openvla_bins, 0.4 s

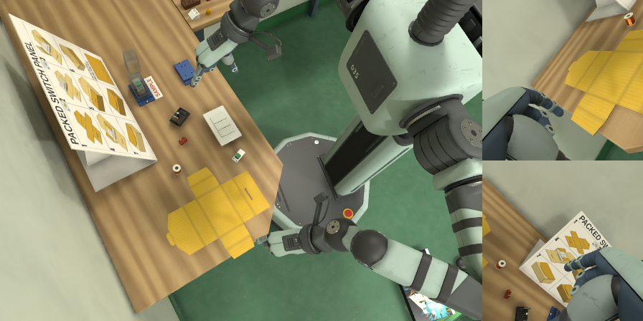R -60 -185 750, -5 37 93, -92 34 -19, 61, tips 13 -11 103, 13 89 104, 5 36 62, -9 33 55. L 82 193 842, -15 22 96, 97 -17 18, 44, tips 13 0 102, 13 -76 102, 5 -37 62, -9 -34 55. Base. Camera 947, 5 -36 -93

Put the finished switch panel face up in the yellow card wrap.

138 136 203 130 121 108 192 128 128 128 128 128 128 128 128 128 128 128 128 128 128 128 128 128 128 72 128 121 125 128 135 124 128 128 127 128 128 128 128 128 128
